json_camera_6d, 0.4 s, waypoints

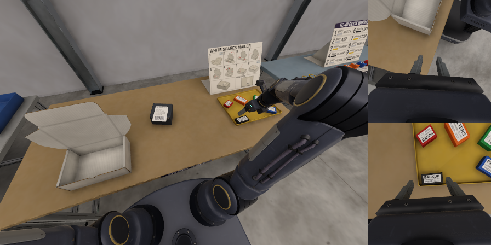R 353 -61 685, -12 30 95, 95 -25 20, 85. L -577 219 337, 29 43 85, 53 67 -52, 36. Base. Head -18 52. Camera 598, 0 -62 -79
{"right": {"position": [0.353, -0.061, 0.685], "rotation": [-0.298, -0.921, 0.252, 0.947, -0.252, 0.198], "gripper": 0.085}, "left": {"position": [-0.577, 0.219, 0.337], "rotation": [0.797, -0.603, 0.037, 0.531, 0.669, -0.520], "gripper": 0.036}, "base": [0.000, 0.000, 0.000], "head": [-0.315, 0.907]}

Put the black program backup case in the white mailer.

{"right": {"position": [0.365, -0.061, 0.689], "rotation": [-0.303, -0.921, 0.246, 0.946, -0.258, 0.198], "gripper": 0.085}, "left": {"position": [-0.577, 0.219, 0.337], "rotation": [0.797, -0.602, 0.039, 0.531, 0.669, -0.520], "gripper": 0.036}, "base": [0.000, 0.000, 0.000], "head": [-0.314, 0.907]}
